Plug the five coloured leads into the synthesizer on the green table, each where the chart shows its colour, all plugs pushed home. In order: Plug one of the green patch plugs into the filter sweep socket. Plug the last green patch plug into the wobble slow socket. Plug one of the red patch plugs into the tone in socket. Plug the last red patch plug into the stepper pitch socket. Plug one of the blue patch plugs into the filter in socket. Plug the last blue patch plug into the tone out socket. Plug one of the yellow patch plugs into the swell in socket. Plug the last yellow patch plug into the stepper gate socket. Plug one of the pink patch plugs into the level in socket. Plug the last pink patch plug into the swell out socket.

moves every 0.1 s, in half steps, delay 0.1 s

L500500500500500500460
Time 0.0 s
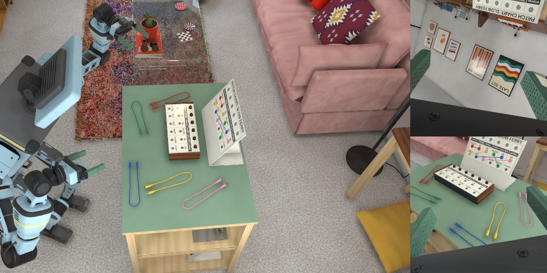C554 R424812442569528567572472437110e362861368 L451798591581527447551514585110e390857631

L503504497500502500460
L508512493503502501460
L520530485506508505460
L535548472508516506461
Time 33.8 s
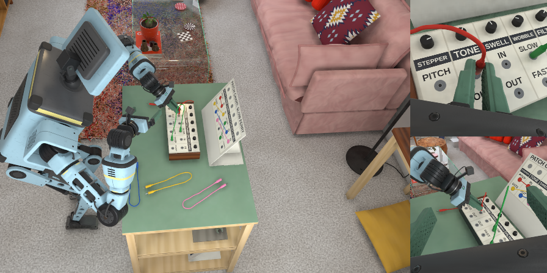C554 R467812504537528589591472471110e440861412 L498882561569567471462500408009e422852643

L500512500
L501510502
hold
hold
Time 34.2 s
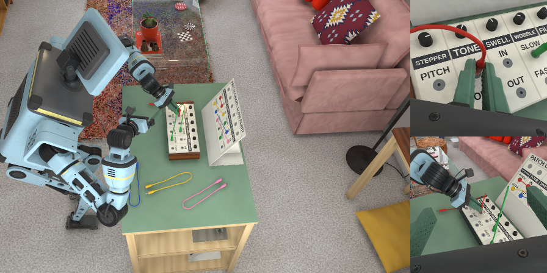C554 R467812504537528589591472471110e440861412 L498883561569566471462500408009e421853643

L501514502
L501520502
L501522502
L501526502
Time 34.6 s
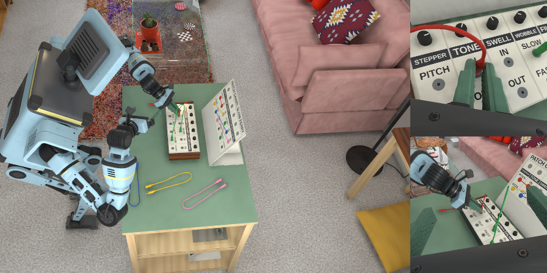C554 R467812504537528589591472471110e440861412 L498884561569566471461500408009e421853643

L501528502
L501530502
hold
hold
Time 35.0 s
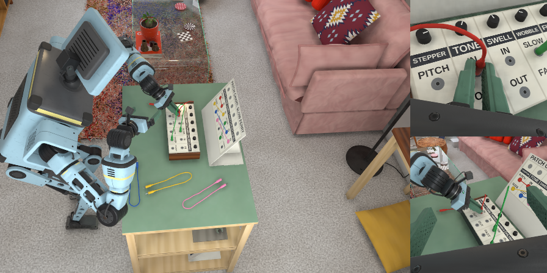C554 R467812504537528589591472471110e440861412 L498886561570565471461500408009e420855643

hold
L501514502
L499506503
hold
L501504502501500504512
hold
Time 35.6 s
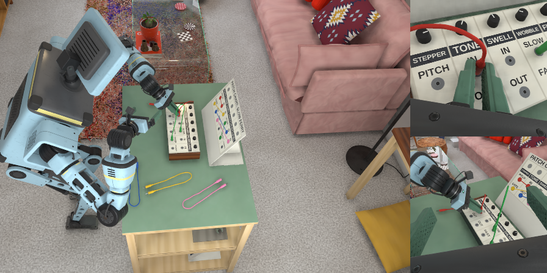C554 R468812504537528589591472471110e440861412 L498886561569566471461500408009e421854643

hold
hold
hold
hold
L492494502
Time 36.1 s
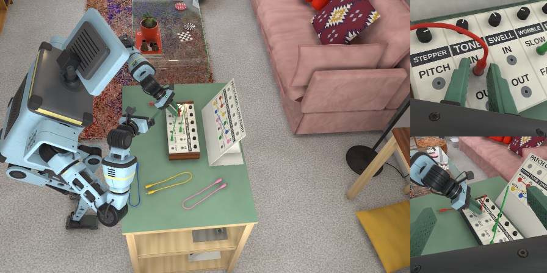C554 R467812504537528589591472471110e440861412 L498886561568567471462500408021e421854643

L487484504
L480476509
L475470512
L474470510
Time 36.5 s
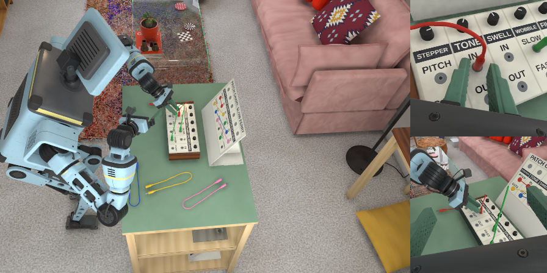C554 R467812504537528589591472471110e440861412 L495882562568567471461500408021e419852646

L478474509
L485482505
L491490505
L497496503
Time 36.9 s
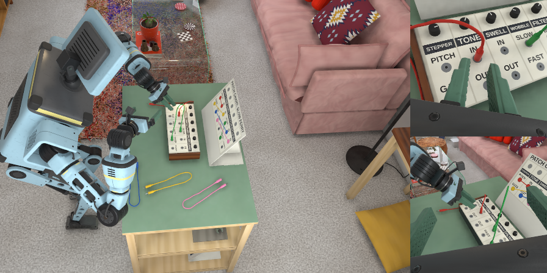C554 R467812504537528589591472471110e440861412 L491877564568567471461500408021e417850648

hold
hold
Le503484501
Le506464505
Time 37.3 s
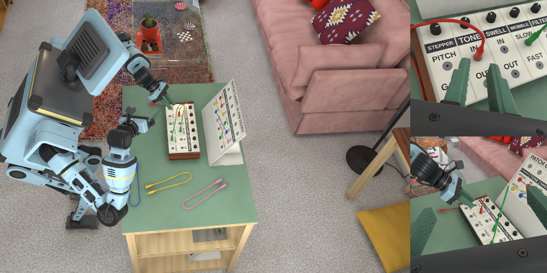C554 R467812504537528589591472471110e440861412 L490877564568567471461500408021e417849648

Le508452506
L500500500e506454506
Le506454505
Le507450502
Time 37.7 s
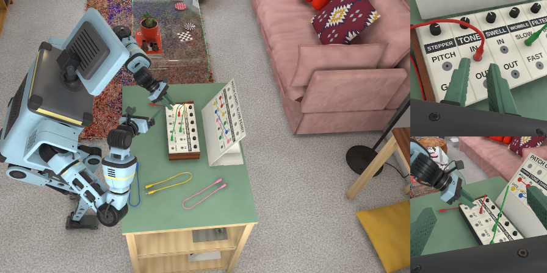C554 R467812504537528589591472471110e440861412 L491877564568567471462500408021e419841650

L500500500e506452500
Le506454498
Le508456493
hold
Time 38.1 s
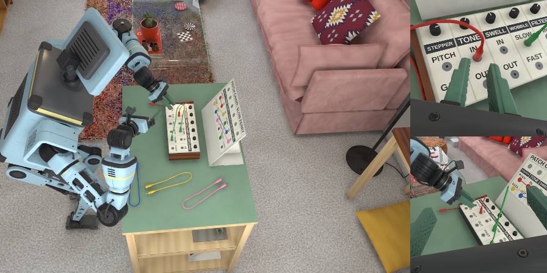C554 R467812504537528589591472471110e440860412 L491877564568567471461500408021e420830650

L500500500500500500500
hold
hold
L500496500500500500512
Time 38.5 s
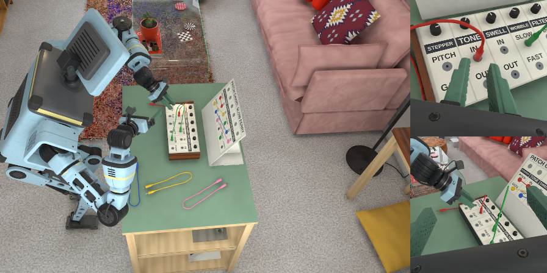C554 R467812504537528589591472471110e440861412 L491877564568567471462500408021e420827649

L498486501
L496468501496500501500
L492442507482504510500
L485422511469508520500e455456531
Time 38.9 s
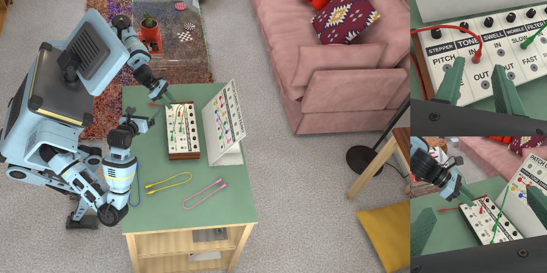C554 R468812504537528589591472471110e440861412 L490872564567567469461497408033e420826650

L480428515465508528500e453468532
L478446517465508534500e460492527
L478458517463510537500e467502523
L478470517465510542500
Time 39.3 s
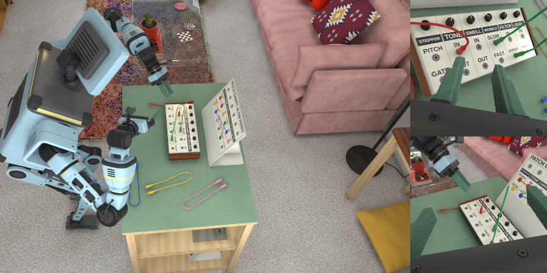C554 R467812504537528589591472471110e440861412 L486858568549570448461465415033e410820656

L474486519471510553500
L469498520476512562500
L465500522485512572500
L462504525496514579500
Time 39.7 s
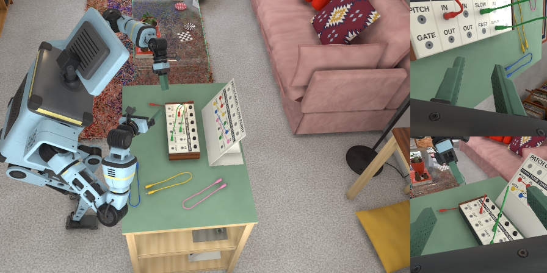C554 R467812504537528589591472471110e440861412 L480855573515571431476435428033e409822657

L462510525509514581500e556488459
L460528527525512580500e563482448
L460554527542510573500
L460582527552510563500
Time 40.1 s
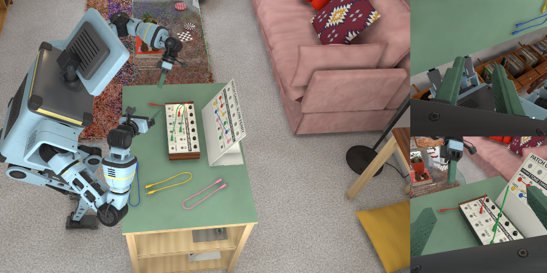C554 R467812504537528589591472471110e440860412 L470861579461573444511443418033e423821646

L460602527563510553500
L464604526567510540500e554512439
L471596522558508526500e539508450
L480582517544504513500
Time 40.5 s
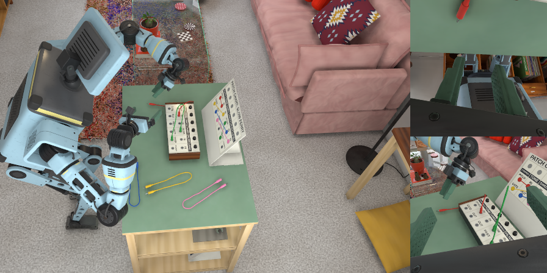C554 R468812504537528589591472471110e440861412 L464880584437574477517484403033e432823637

L488554510525502505500
L495528504
L500510500
hold
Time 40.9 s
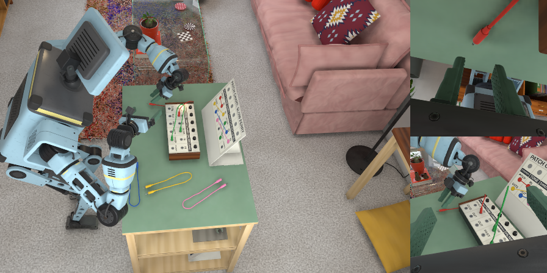C554 R467812504537528589591472471110e440861412 L461890586434574489516500401033e435826632

hold
L500500500500500500488
hold
L498500501
hold
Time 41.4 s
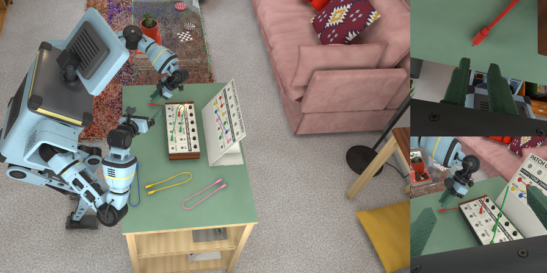C554 R467812504537528589591472471110e440861412 L461890586434574489516500401021e435826632

L499502503
L499508503
L496516501
L498526501
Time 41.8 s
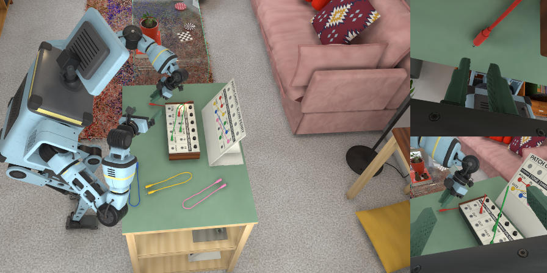C554 R467812504537528589591472471110e440861412 L461891586434574489516500401021e435826632

L500534500
L500534500
L500530500
L500522500
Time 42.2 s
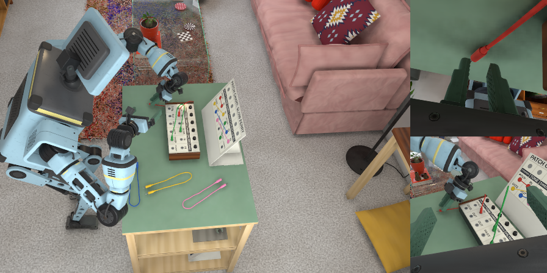C554 R468812504537528589591472471110e440861412 L461897586434574489516500401021e436830632

L500514500
L500508500
hold
hold
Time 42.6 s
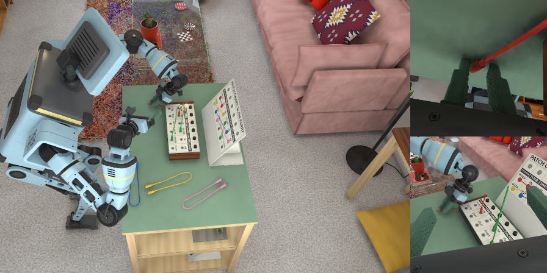C554 R467812504537528589591472471110e440861412 L461900586434574489516500401021e436832631

L500504500499500498478
hold
hold
hold
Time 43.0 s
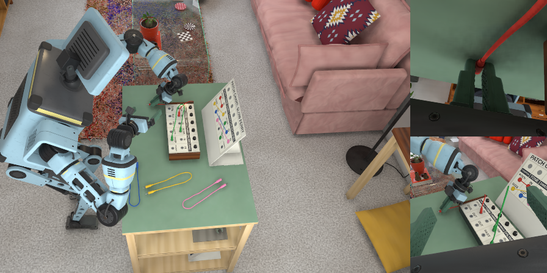C554 R467812504537528589591472471110e440861412 L461900587434574489516500401009e436832631

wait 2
L499490498
L499470498
L503436497501500496500e493458511
L509410495502498487500e492440513
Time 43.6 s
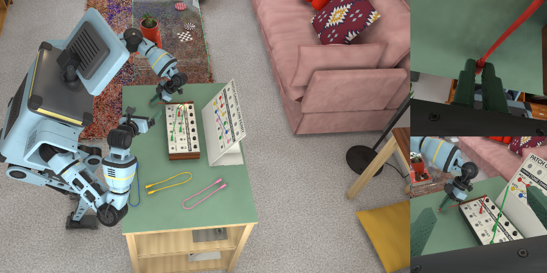C554 R468812504537528589591472471110e440861412 L461896586434575489516500401009e435830632

L524400490506500467500e479426521
L540406481508500445500e470420524
L550432478509500430500e469430522
L553462477510500426500e471448520
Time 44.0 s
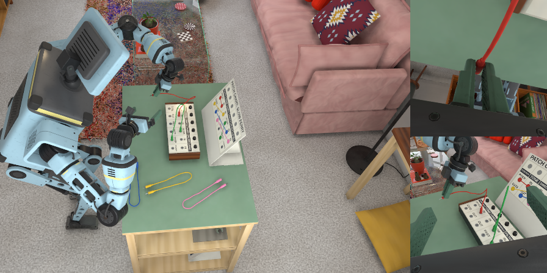C554 R468813504537528589591472471110e440861412 L467875583461592493516499401009e431815636

L555484476511500423500e474460517
L557496476513500422500
L555500476511502423500
L553502477512502425500
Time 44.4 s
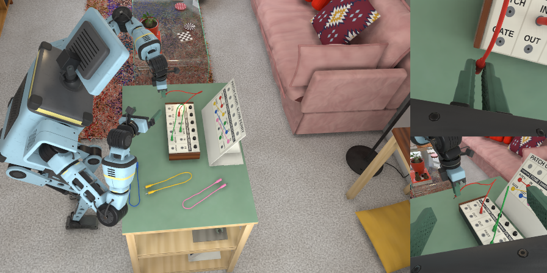C554 R467812504537528589591472471110e440861412 L480872578518598502515499401009e426806640

L552502479511500429500
L550502478512500431500e519500479
L538510482510500444500e522508478
L525518488505500463500e522522483
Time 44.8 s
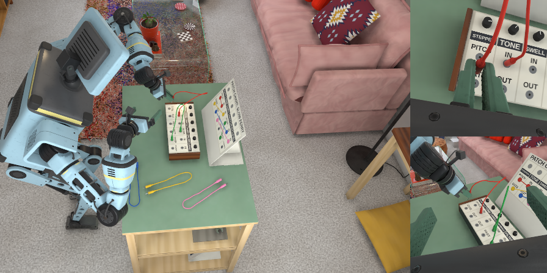C554 R467812504537528589591472471110e440861412 L490873573565576509514500401009e427805637

L513524496502500480500
L504522499
L501516502502500499500
hold
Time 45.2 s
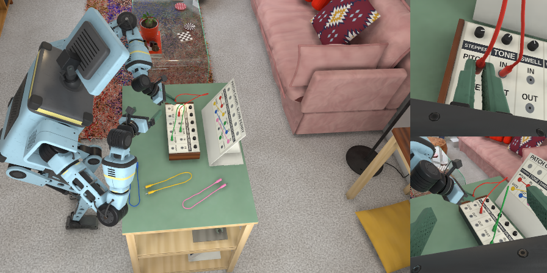C554 R468812504537528589591472471110e440861412 L493877572574567509513499401009e431809635

hold
hold
hold
hold
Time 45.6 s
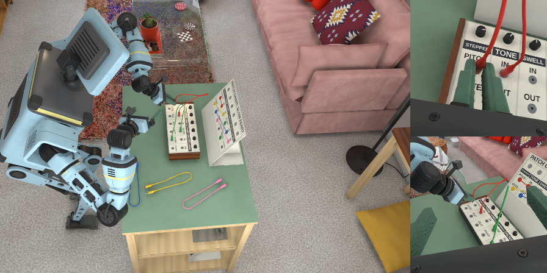C554 R467812504537528589591472471110e440861412 L493877572574567510513500401009e431810635

hold
L504502501
L509506501
L513510502
L516510505
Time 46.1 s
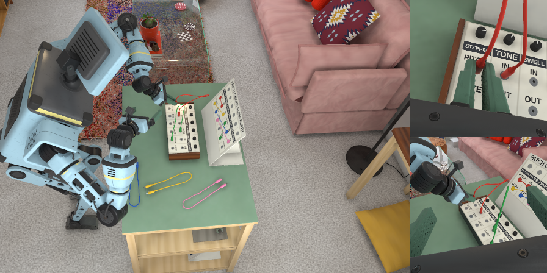C554 R467812504537528589591472471110e440861412 L494878572574567510514500401009e431810635

L514512504
L507514502
L503514501
L500514500
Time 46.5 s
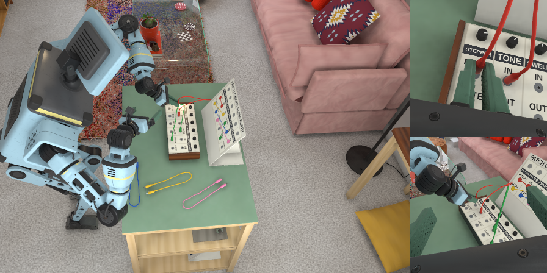C554 R467812504537528589591472471110e440861412 L496881573574567510514500401009e432812634

L500512500
L500512500
L500512500
L500510500
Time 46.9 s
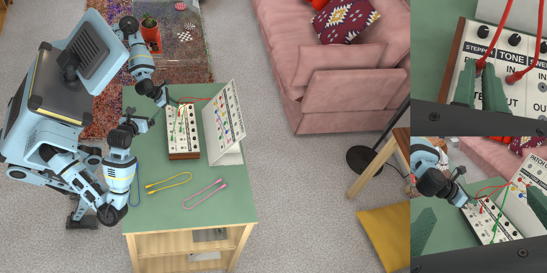C554 R467812504537528589591472471110e440861412 L497883573574566510514499401009e432814634

hold
L500508500
hold
hold
hold
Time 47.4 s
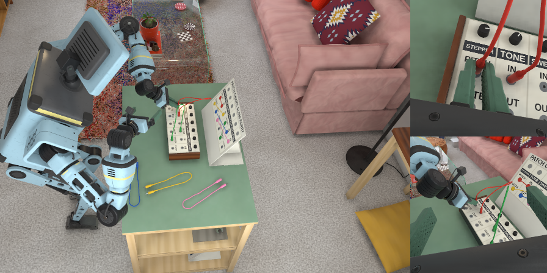C554 R467812504537528589591472471110e440861412 L497884573574567510514500401009e433814634

L498508501
L498514501
L500520500
L500524500
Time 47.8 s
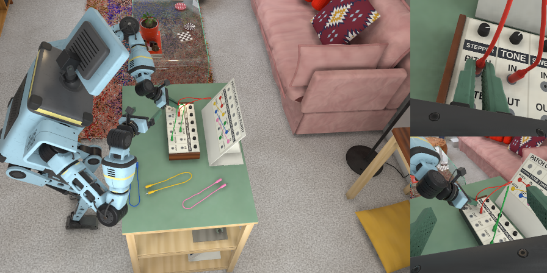C554 R467812504537528589591472471110e440861412 L497885573575566510514499401009e433815634

L500528500
L498526501
L498524501
hold
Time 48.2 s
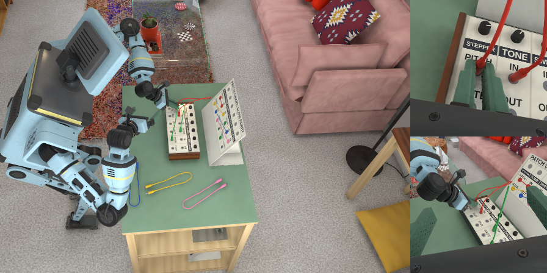C554 R467812504537528589591472471110e440861412 L497886573576565510514499401009e433816634

hold
L498514501
L498506501
L498504501
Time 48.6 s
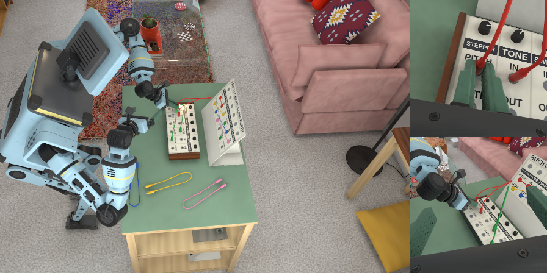C554 R467812504537528589591472471110e440861412 L497886573575565510514499401009e433816634

L498504501499500503512
hold
L500504500501500502500
hold
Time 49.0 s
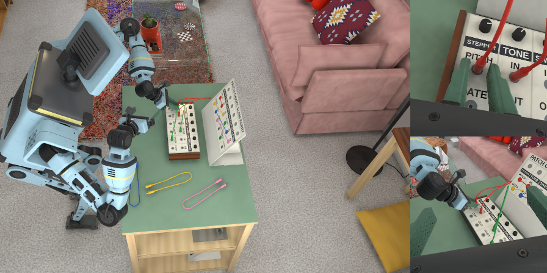C554 R467812504537528589591472471110e440861412 L496887573574566510513499401021e433816634

hold
hold
L493492498
L485484499
L478476496e493478504
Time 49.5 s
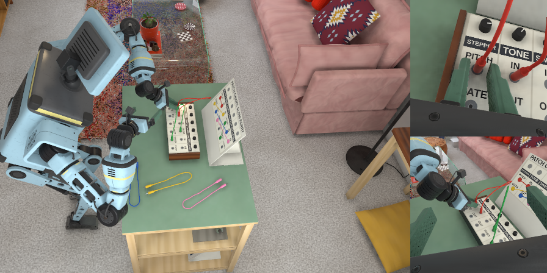C554 R468812504537528589591472471110e440861412 L496886573574567510513500401021e433816634

R500500500500500500460 L473468496
R499502498500500500460 L472464496
R497506499499498503460 L476456497
R494512495495496506460 L482436497
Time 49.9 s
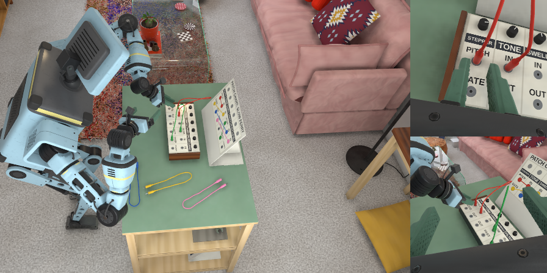C554 R467813504537528589591472471095e440861412 L491880572574567510513500401021e431811635

R491520492494492508460 L490412501496498499512
R488534487492490509468 L492390513487492498500e453448532
R485548486488488510500 L488378529473486496500e434452544
R483564486487488512500 L481372546455476496500e412472568
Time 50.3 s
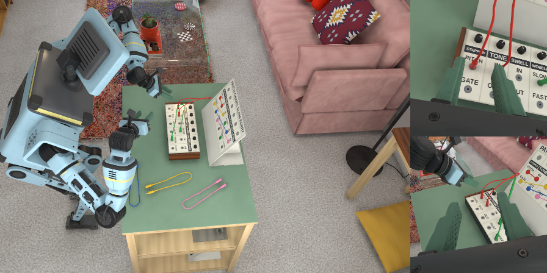C554 R465819502529534589595476478034e436863409 L487858574574566508517492402033e420799642

R483576486487488512500 L474372558437466495500
R483586486487488511500 L467384563427462496500e408536575
R485592486487488511500 L462404560424460499500e420556565
R485596486487488511500 L460438559424460505500e421552554
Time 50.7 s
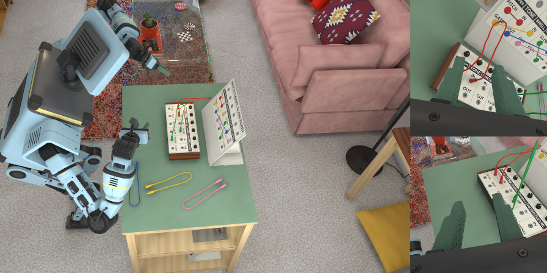C554 R461836499518545588598483489034e427870405 L481831586576565495539449424033e400805658

R486596483487488511500 L457468551423460508500e416542546
R484596484487488511500 L453488544423462510500
R483596486486490509500 L449496539425462513500
R483596486485490507500 L443502533424462520500
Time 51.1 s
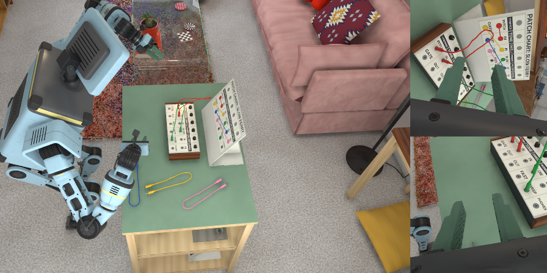C554 R458854496507553585599489498034e418875403 L473824596575563482557423471033e386812665

R484594484483490507500 L441502527425464522500
R484588484483490507500 L437500520426464525500
R485580486485490507500 L436500516427464529500
R485568486485490505500 L432502509429466533500
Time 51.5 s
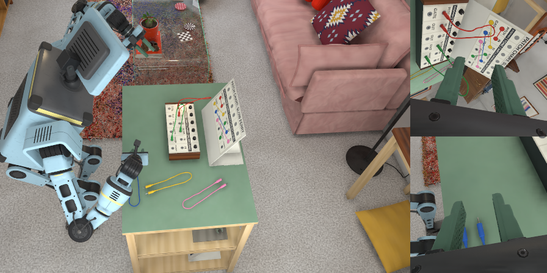C554 R455874493498562579600495507034e410878401 L459824602572561468569435532033e368821669

R488554487487492504500 L430502503430466537500
R491538490490494503500 L432500498437470534500
R494526494494496502500 L444500497451476530500
R497516499 L463500497469486520500
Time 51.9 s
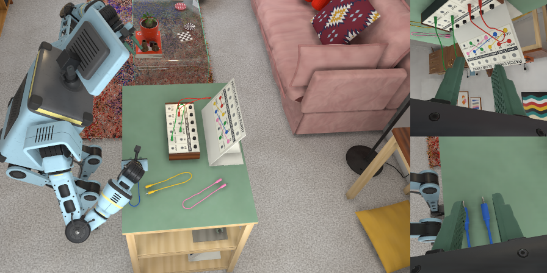C554 R452887490490569572599499514034e406878400 L443824604566559453565486575033e350829668

L482500497485494511500
L493500498494498506500
hold
hold
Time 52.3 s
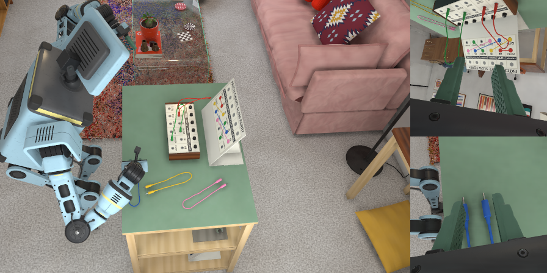C554 R452889490490569572599500514034e406879400 L439824603564559450562500579033e348830668

R501510502498500501489
R501522504e494514508
R504534505
R504542507
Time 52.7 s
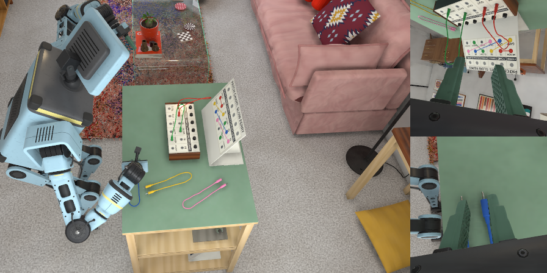C554 R452892490490570571599500514023e405881401 L439824603563559450562500579033e348830668

R504538505
R501532502
R501522502
R500514500
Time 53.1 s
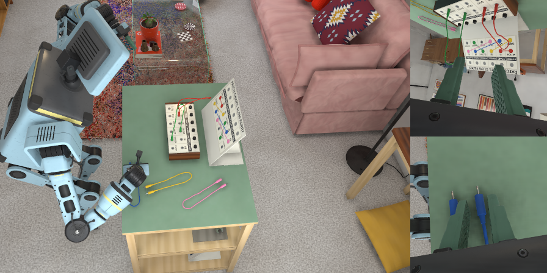C554 R452899491490570571599500514023e404883402 L439824603563559450562500579033e348830668

hold
hold
R500506500498502501477
hold
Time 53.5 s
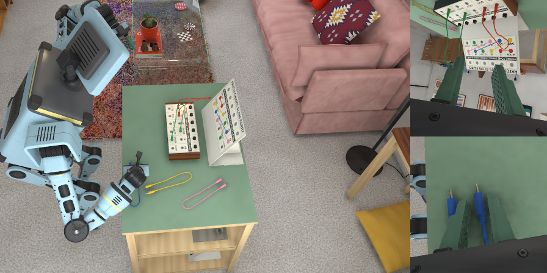C554 R452900491490569571599500514023e403883402 L439824603563559450562500579033e348830668

hold
hold
hold
hold
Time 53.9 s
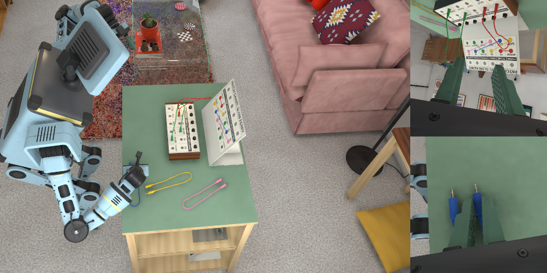C554 R452900491490569571599501514010e403883402 L439824603563559450562500579033e348830668

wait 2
R502498499
R503488501
R503462501
R503436501499504504500
R510406505498512513500
